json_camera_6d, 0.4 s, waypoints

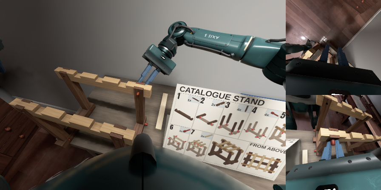R 1 -45 425, -59 81 6, -79 -55 -28, 14. L -445 -69 357, -25 69 67, -25 -72 65, 26. Base. Head 0 48. Camera 1346, 0 -67 -74
{"right": {"position": [0.001, -0.045, 0.425], "rotation": [0.188, 0.214, -0.959, -0.787, -0.551, -0.277], "gripper": 0.014}, "left": {"position": [-0.445, -0.069, 0.357], "rotation": [-0.934, 0.008, -0.356, -0.252, -0.720, 0.646], "gripper": 0.026}, "base": [0.000, 0.000, 0.000], "head": [-0.001, 0.837]}

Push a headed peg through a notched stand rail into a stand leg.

{"right": {"position": [0.000, -0.042, 0.424], "rotation": [0.189, 0.212, -0.959, -0.786, -0.552, -0.277], "gripper": 0.012}, "left": {"position": [-0.445, -0.069, 0.357], "rotation": [-0.934, 0.008, -0.356, -0.252, -0.720, 0.646], "gripper": 0.026}, "base": [0.000, 0.000, 0.000], "head": [-0.003, 0.835]}
